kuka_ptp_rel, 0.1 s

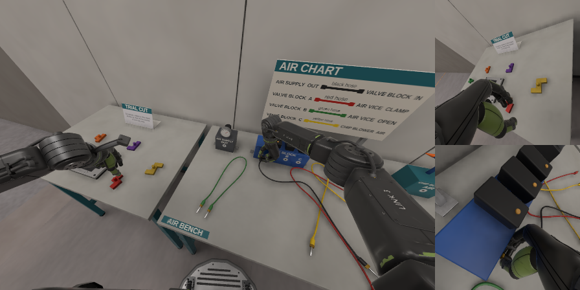R joints 77 20 -92 48 -103 84 -46, 608 -201 51, 11 43 -90, -23 -87 -44, 8, tips 14 34 124, 23 57 125, 6 57 125, -10 43 56, -22 42 51. L joints 92 86 -95 133 52 -80 81, 394 377 206, -1 0 -100, -86 -50 1, 27, tips 15 -26 124, 23 -68 125, 6 -68 125, -10 -40 66, -21 -39 60. Torso joints 457. Base. Camera 104 6 629, 71 4 -70, 5 -100 0

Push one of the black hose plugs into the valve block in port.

R: PTP_REL {A1 -0.02, A2 -0.62, A3 0.04, A4 -1.32, A5 0.06, A6 -0.13, A7 -0.70}
R: GRIP(0.0)
L: GRIP(27.3)
